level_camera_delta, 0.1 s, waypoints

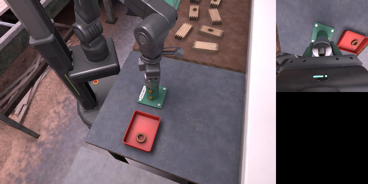R 8 549 396, 0 100 0, 4 0 -100, 58. Camera 674, -7 85 53, 100 9 0

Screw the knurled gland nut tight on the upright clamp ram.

R500498500500552500513
